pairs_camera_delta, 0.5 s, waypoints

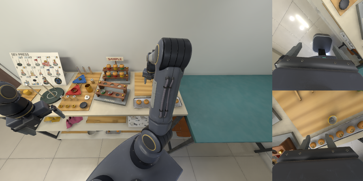R 105 -57 762, -1 65 76, 94 27 -22, 52. L -406 155 440, 0 64 77, 75 -50 42, 110. Base. Head -41 50. Camera 687, 0 -64 -77

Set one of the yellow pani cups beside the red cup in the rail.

R: position x=+80 y=+23 z=+45 rotation rx=+0.3 ry=+1.6 rz=+1.3 | L: position x=+0 y=+0 z=+0 | base forward=+0 left=+0 turn_left=+0.0
